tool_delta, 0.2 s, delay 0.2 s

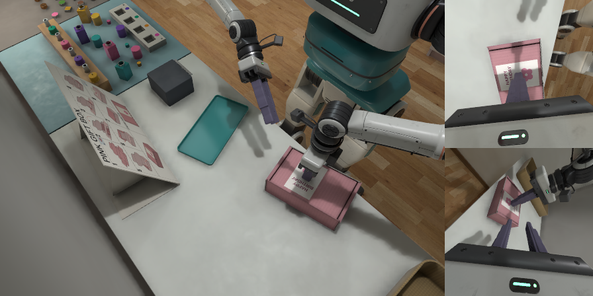R 98 745 579, 28 47 -84, -38 -74 -55, 39. L 192 831 449, -6 100 3, 58 1 82, 0. Base. Camera 910, -4 84 55, 100 5 0

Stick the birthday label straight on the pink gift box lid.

R500500500500500500500 L499522492500500500501 B500500500
